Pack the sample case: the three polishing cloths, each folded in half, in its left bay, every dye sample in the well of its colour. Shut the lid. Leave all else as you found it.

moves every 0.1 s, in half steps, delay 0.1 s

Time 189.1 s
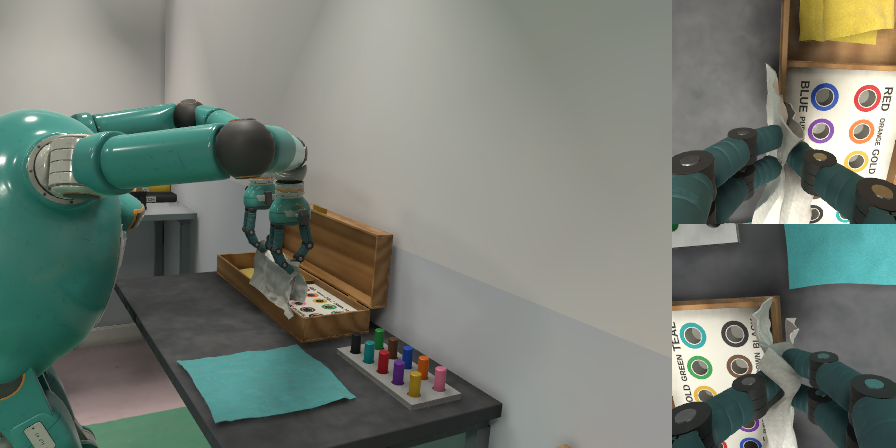C511 R478588562506600503413507452000t500492646i512507648m488505647e462521487 L460587603507600504587493548000t500509647i512493647m488491648e403518653

R513516507 L506522504500500498500
R517516509500500498500e505502512 L508522505
R517516509 L510522505500500498500
R515516509 L510522505502500498500
R513520509502500498500 L508522505
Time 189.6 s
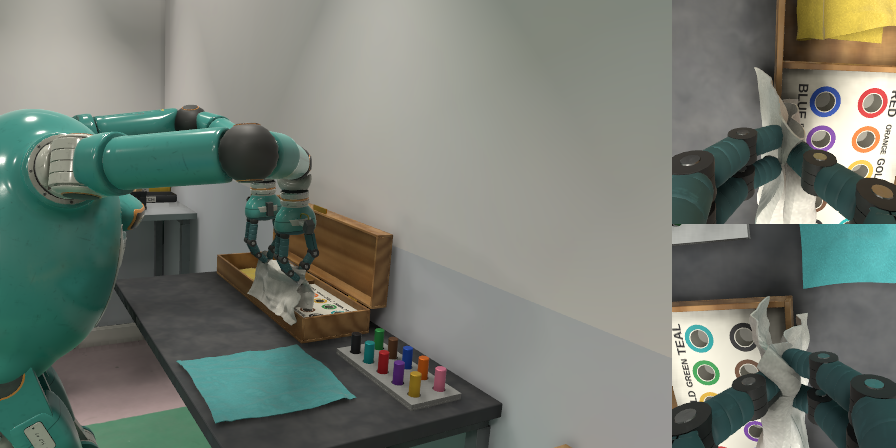C511 R482592564507600504413509452000t500492646i512507648m488505647e464523490 L462593604508600504587491549000t500509647i512493647m488491648e404521652

R511520507 L508522505500500498500
R510522505 L510522505
R508522505 L510522505
R508522505500500498500 L510522505
R508522505 L510522505500500498500
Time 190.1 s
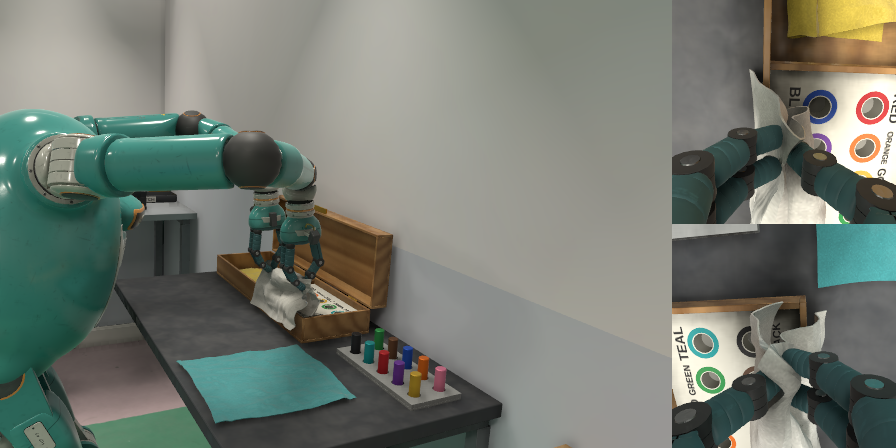C511 R485598566508600505413510452000t500492646i512507648m488505647e465526491 L464599606509600505587490548000t500509647i512493647m488491648e405525652

R507522507 L510520505
R509522507 L510520505
R509522507 L511520507
R510522505 L511522507
R510522505 L512520505
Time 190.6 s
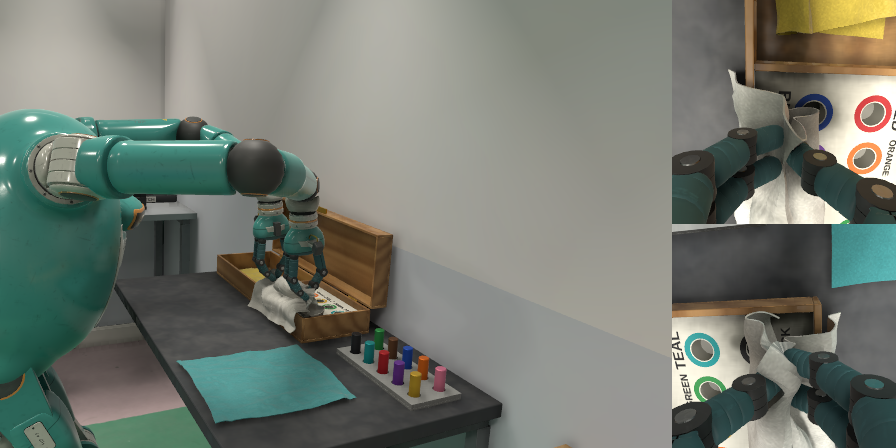C511 R487604568509599505413510452000t500492646i512507648m488505647e466529494 L467604607509599505587489548000t500509647i512493647m488491648e406529651

R509522507 L514520505
R509520507 L513518507
R510518505 L511516507
R508516505 L510514505
R506510504 L506510503
